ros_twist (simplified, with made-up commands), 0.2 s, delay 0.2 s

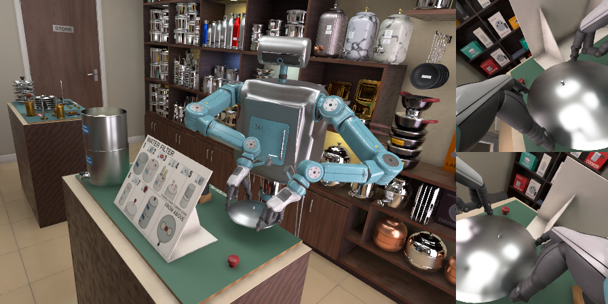R 427 73 82, 5 23 -97, 98 -22 0, 70, tips 14 -12 122, 15 103 124, 6 44 74. L 460 223 81, -4 -20 -98, -98 21 0, 73, tips 14 13 123, 15 -106 124, 6 -44 75. Base. Camera 1261 589 632, -77 -54 -34, -59 80 7

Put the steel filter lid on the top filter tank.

right_twist: {linear: {x: 0.025, y: -0.044, z: 0.114}, angular: {x: 0.00, y: 0.00, z: 0.00}}
right_gripper: {position: 0.055}
right_thumb: {thumb_x: 0.000, thumb_y: 0.000, thumb_z: 0.000}
right_index: {index_x: 0.000, index_y: 0.000, index_z: 0.000}
right_middle: {middle_x: 0.000, middle_y: 0.000, middle_z: 0.000}
left_twist: {linear: {x: 0.023, y: -0.042, z: 0.111}, angular: {x: 0.00, y: 0.00, z: 0.00}}
left_gripper: {position: 0.058}
left_thumb: {thumb_x: 0.000, thumb_y: 0.000, thumb_z: 0.000}
left_index: {index_x: 0.000, index_y: 0.000, index_z: 0.000}
left_middle: {middle_x: 0.000, middle_y: 0.000, middle_z: 0.000}
cmd_vel: {linear: {x: 0.000, y: 0.000}, angular: {z: 0.00}}
